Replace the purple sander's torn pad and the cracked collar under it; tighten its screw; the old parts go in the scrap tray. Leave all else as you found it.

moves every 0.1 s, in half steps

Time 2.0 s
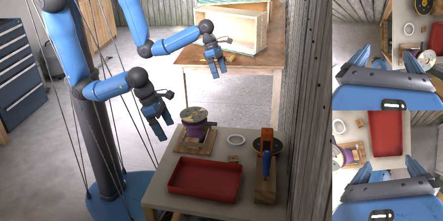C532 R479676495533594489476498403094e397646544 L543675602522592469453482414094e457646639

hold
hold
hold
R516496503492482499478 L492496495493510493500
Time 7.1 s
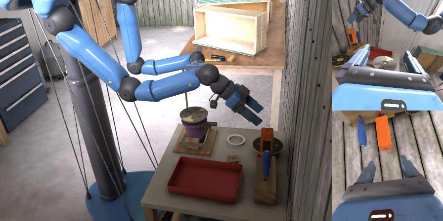C532 R561663487571567479528500596072e447645527 L511665573487502401401500513094e440669643

Re510530495 Le504540500
Re510530495 Le506540499
Re510530495 Le506540499
Re512528495 Le508540499
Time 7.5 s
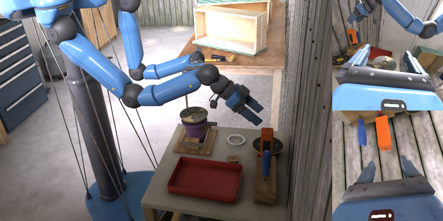C532 R561663487571567479528500596072e449651526 L511665573487502401401500513094e441678643

Re512526495 Le508538499
Re510522495 Le506532499
R500500500e508516497 Le506524499
R500500500e506512497 Le504518500
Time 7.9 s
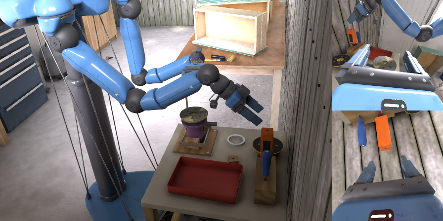C532 R561663487571567479528500596072e451656526 L511664573487502401401500513094e442685642

Re504510498
hold
hold
hold
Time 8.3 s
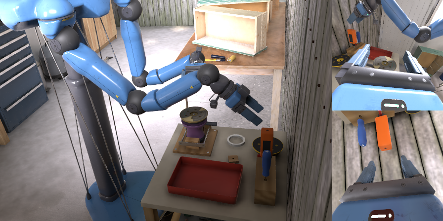C532 R561663487571567479528500596072e452658525 L511664573487502401401500513094e443687642

hold
R500522500
R502542498
R502562498 L500502500
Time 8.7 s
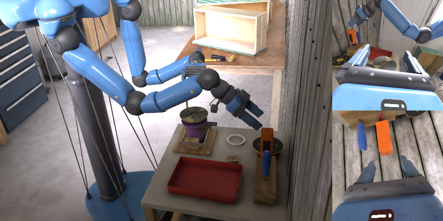C532 R561669487571567479528500596072e450659526 L511664573487502401401500513094e443687642

R506572496502500500500
R517572492
R529562491
R535550491
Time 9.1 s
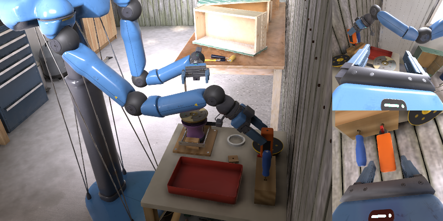C532 R566684485571567479528499596072e450659526 L511665573487502401401500513094e443687642

R537540491
R529526491
R518514494500498500460
R508506497500498500460
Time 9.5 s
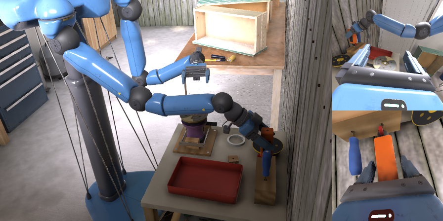C532 R572690484571567480528499596072e455653524 L511665573487502401401500513094e443687642

R502502500500500500460
hold
hold
R500500500500500500460
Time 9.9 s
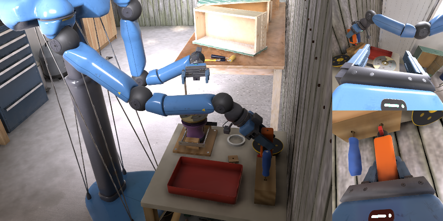C532 R572690484571567480528499596046e455653524 L511665573487502401401500513094e443687642

R500500500500500500460
R500500500500500500490
R500500500500500500490
R500500500500500500490
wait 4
R500480500 L497504488
R500456500 L496508474
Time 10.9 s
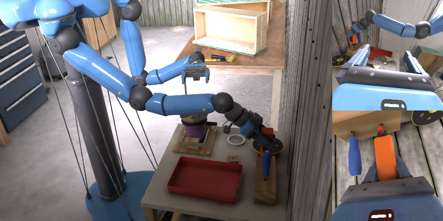C532 R572689484571567480528499596046e455653524 L511665572487502401401500513094e443687642

R500432500 L493510468
R498418500 L494510472
R495416506498498500500 L494508480
R487422515498494500500 L497506488
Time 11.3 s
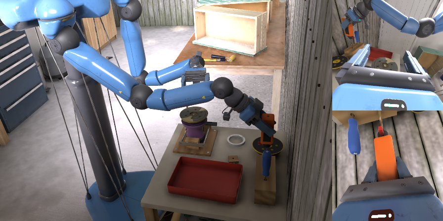C532 R572673484571567480527500596046e457651524 L510667566487502401401500513094e443687642

R471432535500488498500
R454440554502480500500
R445446567500476500500 L498498500
R440446571500474500500
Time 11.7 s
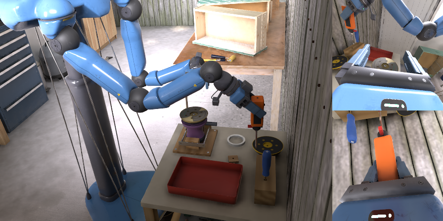C532 R563659494573567489515500599046e453656526 L510668565487502401401500513094e443687642

R438450576500474500500
R438454576500478500500
R434464578500482500500
R432472578502488500500
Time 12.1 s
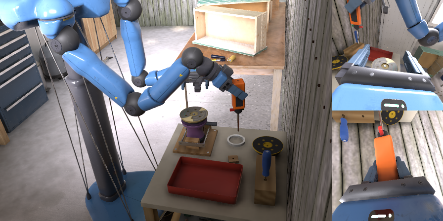C532 R551650509574567500500500600046e448662529 L510668565487502401401500513094e443687642

R430478578502494500500
R430484578
R430492578500502500500
R430498578500506500500
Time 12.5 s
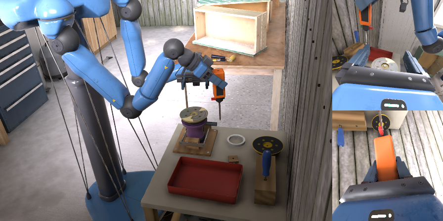C532 R536646525574567503496500600046e442669537 L510668565487502401401500513094e443687642

R430502576500510500500
R432506574500512502500
R437508566500512502500
R447508557500512500500
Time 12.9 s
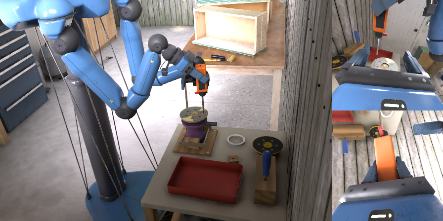C532 R519647543574567496505500600046e434675547 L510668565487502401401500513094e443687642

R458508546502512500500
R467508535502510500500
R478506524500506500500
R487502513
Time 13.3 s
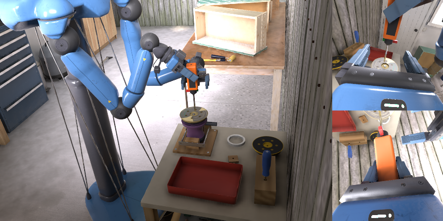C532 R512649551574567491513500599046e428678553 L510668565487502401401500513094e443687642

R495500506
hold
R498498500
R498498500
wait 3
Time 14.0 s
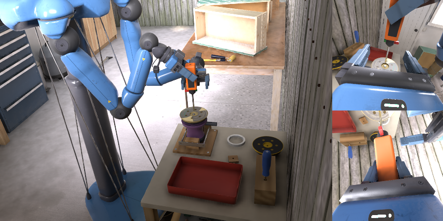C532 R511649552573567491513500599046e428678553 L510668565487502401401500513094e443687642

L498498478
L494498456
L493500440
L494500434
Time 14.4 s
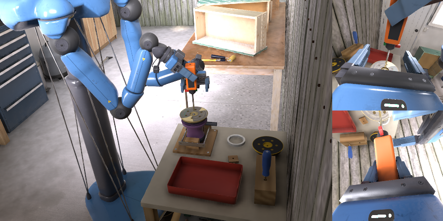C532 R511649552573567491513500599046e428678553 L509668559487502401401500513094e444687642

L502498450
L510500473
L515500489
L516500497
